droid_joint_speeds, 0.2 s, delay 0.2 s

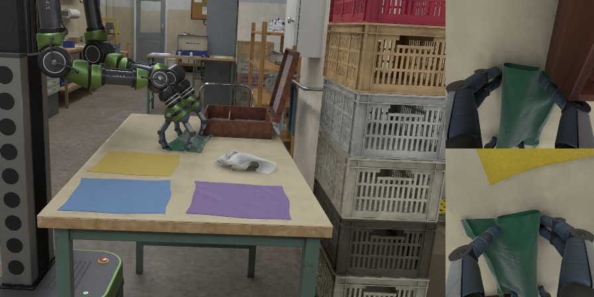R joints -17 -4 90 -21 -51 -145, 489 -126 867, 0 0 -100, -99 16 0, 66, tips 0 -42 145, 12 41 146, -12 41 146. L joints -18 2 84 -12 -47 -160, 520 96 867, 0 0 -100, 100 -7 0, 65, tips 0 42 145, 12 -40 146, -12 -40 147. Torso joints 785. Base. Camera 666 -1804 1286, -1 97 -25, 100 2 5

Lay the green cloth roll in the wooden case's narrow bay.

[0.00, 0.00, 0.02, 0.00, -0.01, -0.01, 0.56, 0.000, 0.000, 0.000, 0.000, 0.000, 0.000, 0.000, 0.000, 0.000, 0.00, 0.00, 0.00, 0.00, 0.00, 0.00, 0.57, 0.000, 0.000, 0.000, 0.000, 0.000, 0.000, 0.000, 0.000, 0.000, 0.000, 0.000, 0.000, 0.00]
